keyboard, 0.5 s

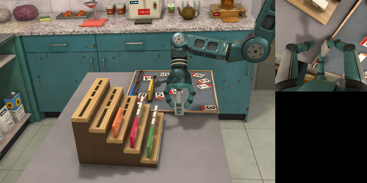R 124 597 1012, 0 100 0, 15 0 99, 44, tips 0 -30 152, 27 15 152, -26 15 152. Base. Camera 644, -3 46 89, 100 6 0

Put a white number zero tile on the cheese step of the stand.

> d1 r4 w8 z6 thumb 0 -1 0
